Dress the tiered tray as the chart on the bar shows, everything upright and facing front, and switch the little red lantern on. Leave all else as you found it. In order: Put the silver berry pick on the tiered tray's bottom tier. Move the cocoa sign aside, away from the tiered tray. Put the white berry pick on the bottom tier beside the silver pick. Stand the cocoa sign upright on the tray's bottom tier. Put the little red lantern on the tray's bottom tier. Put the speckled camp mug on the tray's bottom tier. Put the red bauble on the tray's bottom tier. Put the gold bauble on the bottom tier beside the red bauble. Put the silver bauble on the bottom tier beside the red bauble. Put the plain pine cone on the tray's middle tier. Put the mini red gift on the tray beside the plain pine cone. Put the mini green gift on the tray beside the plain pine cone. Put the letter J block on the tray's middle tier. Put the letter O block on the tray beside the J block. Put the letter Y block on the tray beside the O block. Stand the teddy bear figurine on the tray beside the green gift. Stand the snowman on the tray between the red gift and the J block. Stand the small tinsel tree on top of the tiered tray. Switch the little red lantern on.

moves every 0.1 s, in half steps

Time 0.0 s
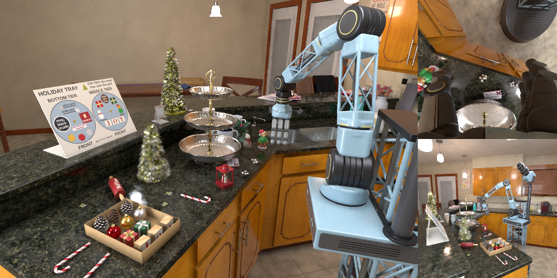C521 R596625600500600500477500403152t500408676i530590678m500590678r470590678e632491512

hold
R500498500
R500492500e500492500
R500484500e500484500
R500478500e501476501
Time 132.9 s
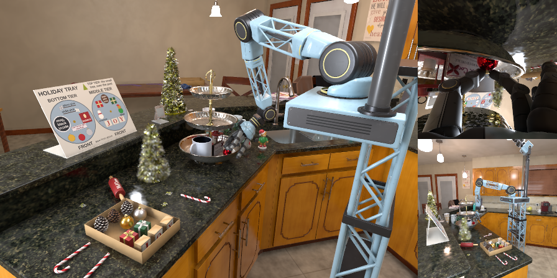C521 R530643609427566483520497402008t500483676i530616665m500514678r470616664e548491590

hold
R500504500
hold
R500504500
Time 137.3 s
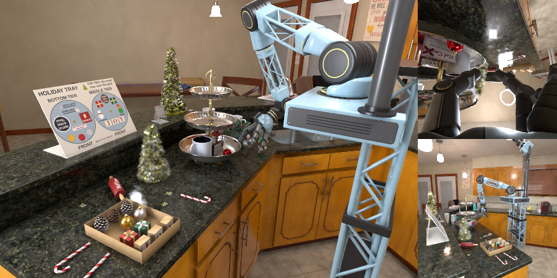C521 R549627589426563474531497405029t500473676i530624657m500525678r470623659e555479590

hold
hold
R504494476500494500500
R504488446503488500500
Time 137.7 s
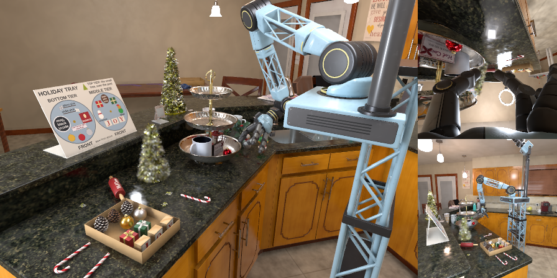C521 R549627587427563472532496405029t500473676i530624657m500525678r470623659e555479590

R496484414504482498500
R482482397503476497500e452478457
R460484391503472497500e436476442
R438486391501470499500e426472430
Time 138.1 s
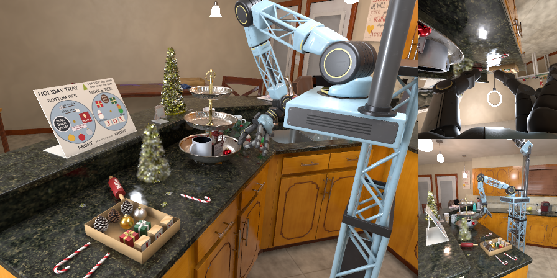C521 R546624568433565464546498411029t500473676i530624657m500525678r470623659e546474582

R418488395500470497500e427470420
R403490399500470497500e427468411
R392492408500470497500e431470407
R386494414500472497500e435474405
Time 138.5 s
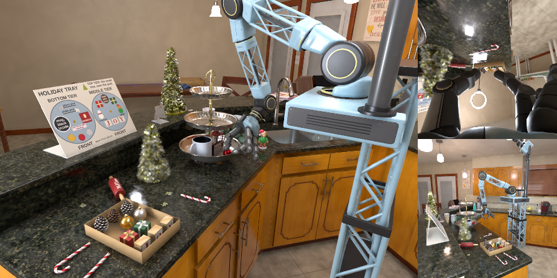C521 R527622546443566451564498423029t500473676i530624657m500525678r470623659e531468564

R385496418500472500500e441480408
R383498419500472500500
R383498419500474500500
R382500421500474500500
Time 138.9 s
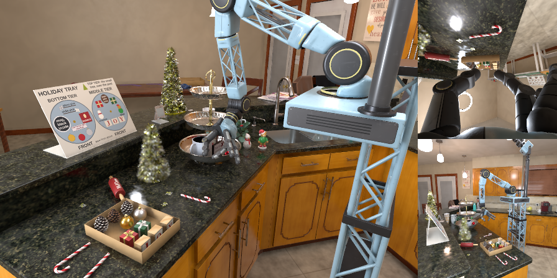C521 R503622529455566440578497438029t500473676i530624657m500525678r470623659e520464546

R383502419500474500500
R383504419500474500500
R385508418500474500500e458516419
R386512417500474500500
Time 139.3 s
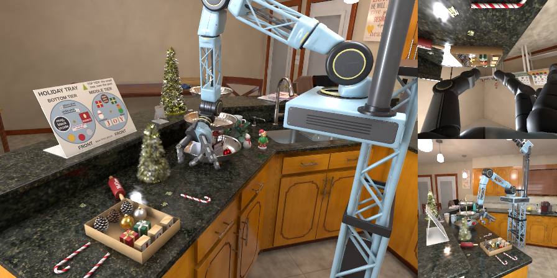C521 R480623512468566432589496454029t500473676i530624657m500525678r470623659e511466529

R387516412500474500500
R390522412500476500500
R395532414500478500500
R399540412500478500500
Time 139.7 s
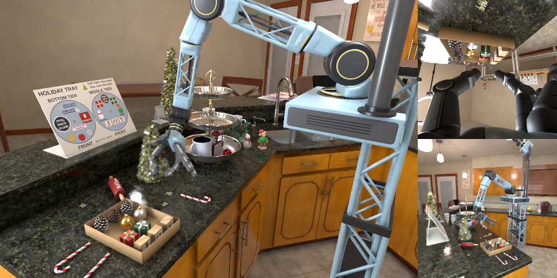C521 R457627494482566427596495471029t500473676i530624657m500525678r470623659e503475515

R403548410501480499500
R410556409504482498500
R420564413506484500500
R433568422506486500500
